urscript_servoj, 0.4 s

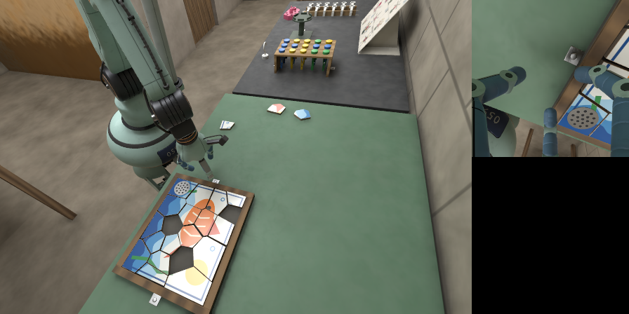R joints 14 10 133 14 32 56, 299 -59 57, -4 10 -99, 13 -99 -11, 64, tips 0 -40 146, 35 20 147, -35 20 146. Torso joints 231. Base. Camera 696 -305 596, -46 46 -76, 80 58 -14
servoj([0.2521, 0.1729, 2.3184, 0.2458, 0.5662, 0.9782])
rq_move(140)
set_thumb([0.000, -0.040, 0.146])
set_index([0.035, 0.020, 0.147])
set_middle([-0.035, 0.020, 0.146])
set_torso([0.231])
set_base([0.000, 0.000, 0.0000])

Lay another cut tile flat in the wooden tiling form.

servoj([-0.1315, 0.1689, 2.3168, 0.1301, 0.5048, 1.2574])
rq_move(138)
set_index([0.036, 0.020, 0.147])
set_middle([-0.035, 0.021, 0.146])
